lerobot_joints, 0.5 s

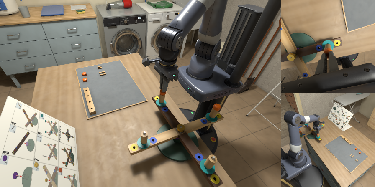R joints -26 22 96 0 62 23, 411 176 188, -1 0 -100, 6 -100 0, 9. Torso joints 533. Base. Camera 696 637 636, -26 -69 -67, -94 34 2
{"j1.pos": -26.4, "j2.pos": 22.4, "j3.pos": 95.8, "j4.pos": 0.2, "j5.pos": 62.1, "j6.pos": 23.1, "grip.pos": 8, "t1.pos": 533.0, "forward.pos": 0.0, "left.pos": 0.0, "turn_left.pos": 0.0}

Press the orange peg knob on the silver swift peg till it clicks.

{"j1.pos": -25.6, "j2.pos": 22.4, "j3.pos": 96.9, "j4.pos": 1.2, "j5.pos": 60.4, "j6.pos": 21.8, "grip.pos": 9, "t1.pos": 533.0, "forward.pos": 0.0, "left.pos": 0.0, "turn_left.pos": 0.0}
